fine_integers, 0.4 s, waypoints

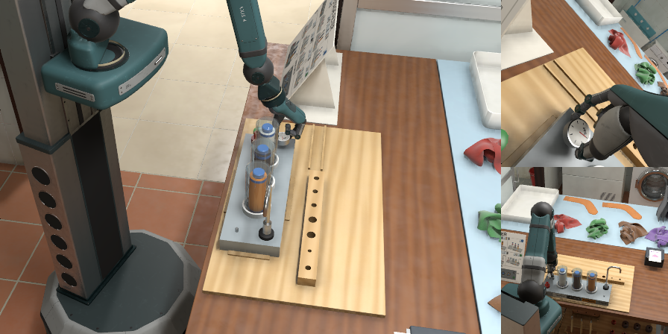R 481 196 73, -15 -7 -99, 91 39 -16, 14, tips 0 24 124, 33 62 124, 7 45 69. Base. Camera 923 -1009 1096, -31 68 -66, 90 43 3
48107,19589,7270,-16730,-25466,2113,1438,27,2415,12450,3334,6160,12437,665,4545,6903,0,0,0

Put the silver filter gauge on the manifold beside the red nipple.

48084,19575,7272,-16714,-25467,2108,310,1592,3620,12287,2315,4763,11969,664,4543,6824,-1,3,0
